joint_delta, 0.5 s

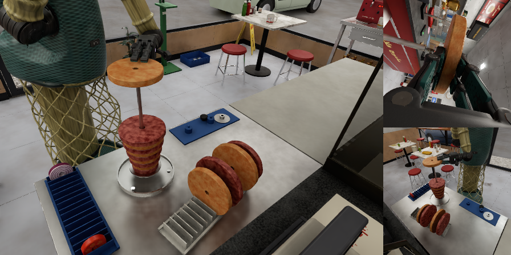R joints 146 0 20 127 -100 -97 67, 655 -280 436, 40 -92 -1, 1 -1 100, 20. Torso joints 685. Camera 1090 -872 744, -31 73 -60, 90 42 5

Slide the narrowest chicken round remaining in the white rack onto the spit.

R463490491497496495535492
